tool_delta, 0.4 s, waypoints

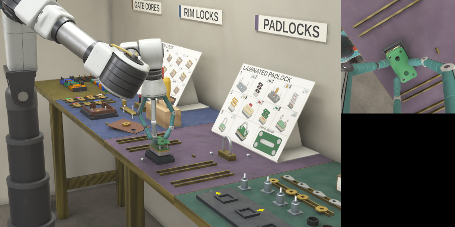R -51 552 1712, 4 100 3, 84 -2 -54, 42, tips 0 -27 198, 26 16 199, -23 11 198. Base. Camera 628, 0 26 96, 100 1 0

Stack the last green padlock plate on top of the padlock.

R499498512500500500485t500502500i493496498m503500499 B500500500
